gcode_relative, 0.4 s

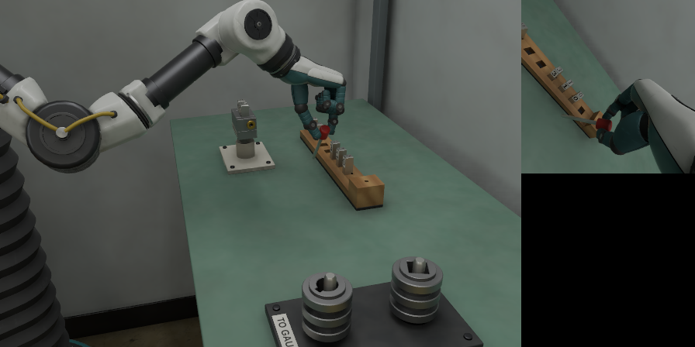R 566 -508 136, 6 -20 -98, 97 -22 10, 6, tips 15 31 124, 16 59 125, 7 45 62, -10 42 56, -22 42 51. Base. Camera -2 -1071 452, 54 71 -45, 78 -62 -4

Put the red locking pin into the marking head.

G91 G1 X-18.8 Y26.5 Z-9.2 A14.6 B-4.9 C-2.4 S0.0
